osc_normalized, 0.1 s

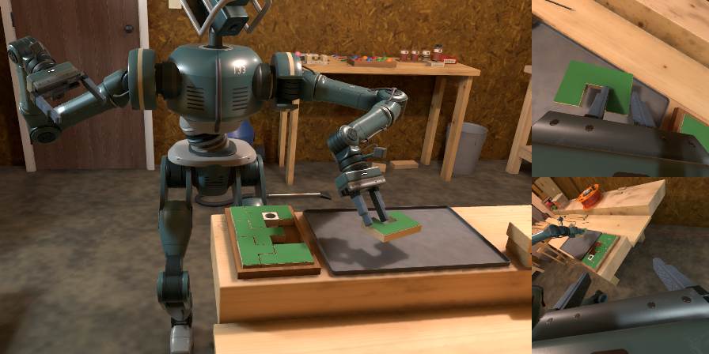R 343 -338 299, 56 65 -51, 65 -73 -21, 110. L 552 342 91, 66 25 -70, 36 -93 0, 38. Base. Camera 1476 -99 602, -90 17 -39, 16 99 5

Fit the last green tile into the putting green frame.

[0.000, 0.000, 0.000, 0.000, 0.000, 0.000, -1.00, -0.011, -0.080, 0.000, -0.003, -0.002, 0.108, 0.47, 0.000, 0.000, 0.000]
